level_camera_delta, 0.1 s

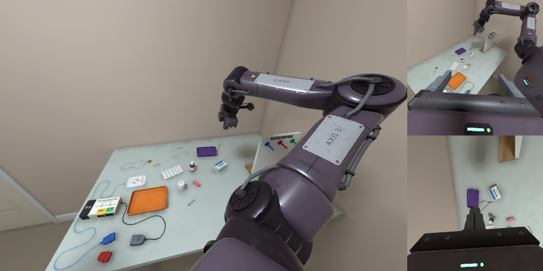R 112 331 612, -1 87 49, 20 48 -85, 1. L -342 129 109, 60 49 63, 73 -1 -69, 110. Base. Camera 655, 0 53 85, 100 0 0

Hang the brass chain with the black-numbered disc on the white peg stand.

R499500500500500500499 L499501500500500500500 B452519468
